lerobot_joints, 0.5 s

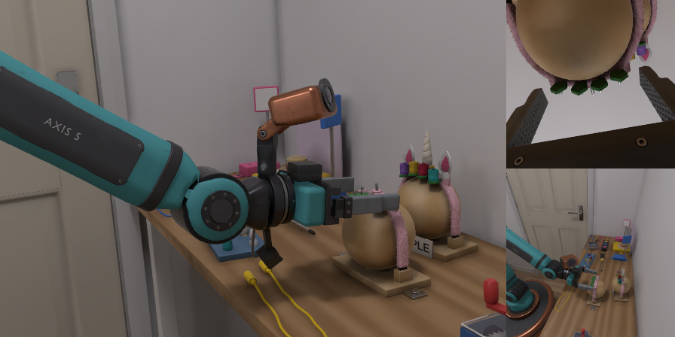R joints 9 -14 140 -4 -30 3, 647 -82 122, 99 -12 -10, 12 99 -1, 98. Base. Camera 130 -716 352, 47 85 -23, 87 -49 -6
{"j1.pos": 8.7, "j2.pos": -14.5, "j3.pos": 139.8, "j4.pos": -3.9, "j5.pos": -29.7, "j6.pos": 2.9, "grip.pos": 89, "forward.pos": 0.0, "left.pos": 0.0, "turn_left.pos": 0.0}

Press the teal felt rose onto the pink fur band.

{"j1.pos": 8.7, "j2.pos": -19.2, "j3.pos": 140.8, "j4.pos": -4.5, "j5.pos": -25.9, "j6.pos": 3.5, "grip.pos": 89, "forward.pos": 0.0, "left.pos": -0.1, "turn_left.pos": 0.0}
